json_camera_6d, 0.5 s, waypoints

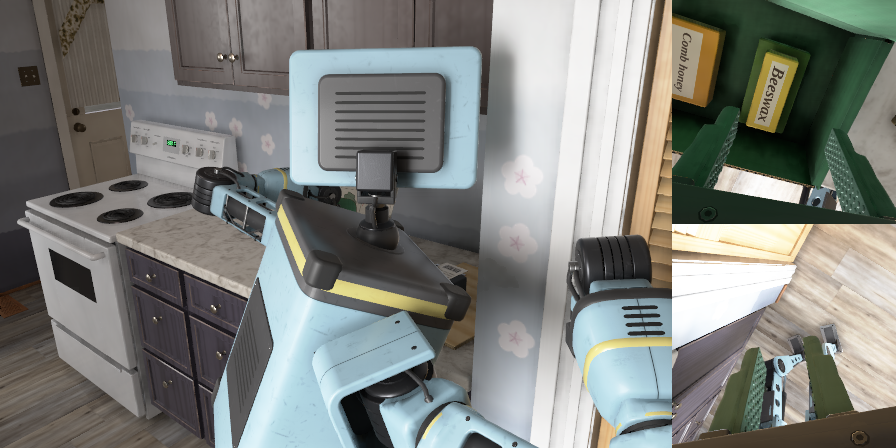R 359 216 790, 20 80 56, 5 56 -83, 29. L -19 110 1618, 5 93 35, 86 14 -49, 64. Base. Camera 765, -3 -94 -35
{"right": {"position": [0.359, 0.216, 0.790], "rotation": [0.979, -0.191, -0.069, 0.052, 0.562, -0.826], "gripper": 0.029}, "left": {"position": [-0.019, 0.110, 1.618], "rotation": [0.511, -0.326, 0.795, 0.858, 0.142, -0.493], "gripper": 0.064}, "base": [0.000, 0.000, 0.000]}

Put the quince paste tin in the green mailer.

{"right": {"position": [0.359, 0.216, 0.791], "rotation": [0.980, -0.188, -0.068, 0.050, 0.562, -0.826], "gripper": 0.029}, "left": {"position": [0.093, 0.114, 1.530], "rotation": [0.522, -0.314, 0.793, 0.852, 0.142, -0.504], "gripper": 0.078}, "base": [0.000, 0.000, 0.000]}
